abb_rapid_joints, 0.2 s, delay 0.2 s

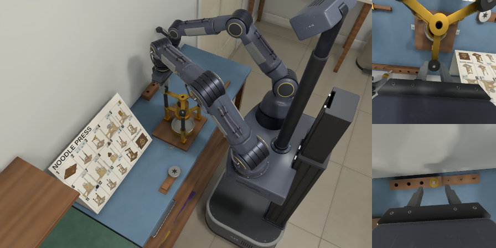R joints -17 51 -23 65 -4 47 4, 678 -186 946, 34 0 -94, 0 -100 0, 56. L joints -22 36 3 73 -20 80 -150, 517 78 1052, 0 0 -100, -1 100 0, 29. Torso joints 499. Base. Camera -28 857 2077, 29 -51 -81, -87 -48 -1
T_ROB_R: MoveAbsJ [-17.0,50.9,-22.6,64.7,-4.5,47.3,4.0], vmax, fine, tool0;
T_ROB_R: g_MoveTo 56.4;
T_ROB_L: MoveAbsJ [-21.6,35.9,2.6,73.4,-20.4,79.6,-150.3], vmax, fine, tool0;
T_ROB_L: g_MoveTo 28.5;
Set_torso [498.8];
Set_base [0.0,0.0,0.0];

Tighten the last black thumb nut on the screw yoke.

T_ROB_R: MoveAbsJ [-17.0,50.9,-22.6,64.6,-4.5,47.3,4.0], vmax, fine, tool0;
T_ROB_L: MoveAbsJ [-20.1,36.1,4.8,73.0,-21.2,80.4,-168.3], vmax, fine, tool0;
T_ROB_L: g_MoveTo 39.5;
